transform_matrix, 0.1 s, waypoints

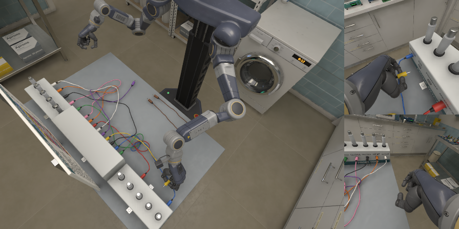R 441 -399 131, 24 35 -91, 82 -58 0, 10, tips 17 29 107, 17 65 108, 7 44 74, -10 41 66, -21 39 60. L 655 426 64, 41 -15 -90, -5 -99 14, 2, tips 18 -34 106, 18 -58 107, 7 -45 63, -10 -43 56, -22 -42 51. Base. Camera 804 471 982, -41 -26 -88, -68 73 10
right matrix: 0.523 0.818 0.240 0.441 0.741 -0.576 0.346 -0.399 0.421 -0.003 -0.907 0.131; gripper: 0.010; thumb: 0.017 0.029 0.107; index: 0.017 0.065 0.108; middle: 0.007 0.044 0.074; ring: -0.010 0.041 0.066; little: -0.021 0.039 0.060
left matrix: 0.911 -0.046 0.411 0.655 0.018 -0.989 -0.150 0.426 0.413 0.144 -0.899 0.064; gripper: 0.002; thumb: 0.018 -0.034 0.106; index: 0.018 -0.058 0.107; middle: 0.007 -0.045 0.063; ring: -0.010 -0.043 0.056; little: -0.022 -0.042 0.051
base: 0.000 0.000 0.000

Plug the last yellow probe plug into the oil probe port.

right matrix: 0.527 0.814 0.245 0.441 0.738 -0.581 0.342 -0.399 0.421 0.001 -0.907 0.131; thumb: 0.017 0.029 0.106; index: 0.018 0.065 0.108; middle: 0.006 0.044 0.073; ring: -0.010 0.041 0.065
left matrix: 0.907 -0.013 0.421 0.662 0.046 -0.990 -0.130 0.432 0.419 0.138 -0.898 0.056; gripper: 0.000; thumb: 0.019 -0.041 0.102; index: 0.020 -0.049 0.103; middle: 0.007 -0.044 0.064; little: -0.021 -0.041 0.052
